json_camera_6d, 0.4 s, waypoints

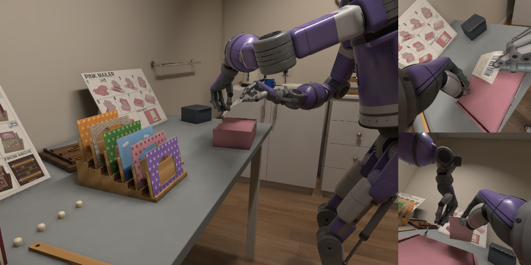R 179 -139 1167, -88 47 -7, -47 -88 -7, 0, tips 15 42 123, 17 53 125, 6 45 62, -10 43 55. L 104 -97 1116, 17 97 15, 68 -1 -74, 6, tips 15 -36 125, 21 -57 126, 4 -57 125, -13 -58 122. Base. Camera 1146, 0 -96 -27
{"right": {"position": [0.179, -0.139, 1.167], "rotation": [0.095, 0.033, -0.995, -0.470, -0.880, -0.073], "gripper": 0.000, "thumb": [0.015, 0.042, 0.123], "index": [0.017, 0.053, 0.125], "middle": [0.006, 0.045, 0.062], "ring": [-0.010, 0.043, 0.055]}, "left": {"position": [0.104, -0.097, 1.116], "rotation": [0.716, -0.230, 0.659, 0.676, -0.007, -0.737], "gripper": 0.006, "thumb": [0.015, -0.036, 0.125], "index": [0.021, -0.057, 0.126], "middle": [0.004, -0.057, 0.125], "ring": [-0.013, -0.058, 0.122]}, "base": [0.000, 0.000, 0.000]}

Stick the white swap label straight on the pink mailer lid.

{"right": {"position": [0.188, -0.105, 1.155], "rotation": [0.129, 0.033, -0.991, -0.475, -0.875, -0.091], "gripper": 0.000, "thumb": [0.016, 0.047, 0.121], "index": [0.017, 0.046, 0.122], "middle": [0.006, 0.045, 0.062], "ring": [-0.010, 0.043, 0.055]}, "left": {"position": [0.104, -0.097, 1.116], "rotation": [0.716, -0.230, 0.659, 0.676, -0.007, -0.737], "gripper": 0.005, "thumb": [0.015, -0.036, 0.125], "index": [0.021, -0.057, 0.125], "middle": [0.004, -0.057, 0.125], "ring": [-0.013, -0.058, 0.122]}, "base": [0.000, 0.000, 0.000]}
